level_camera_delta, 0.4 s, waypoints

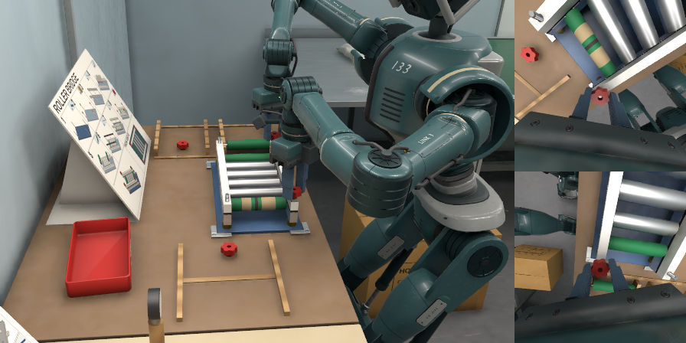R 59 555 1297, 0 100 0, -88 0 -48, 31. L 91 555 1009, 1 100 0, 67 -1 74, 31. Base. Camera 647, 1 45 89, 100 -3 0

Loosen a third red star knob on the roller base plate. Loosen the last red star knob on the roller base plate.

R500499500500405500496 L500500500499405500496 B500500500
